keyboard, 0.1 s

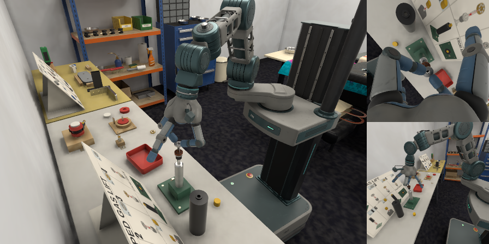R -19 419 514, -16 97 -20, -77 0 63, 15, tips 0 -17 127, 110 0 149, 0 17 128, -110 0 149. Base. Camera 1403, 0 54 84, 100 0 0

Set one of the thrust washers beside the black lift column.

> d1 r9 s4 x4
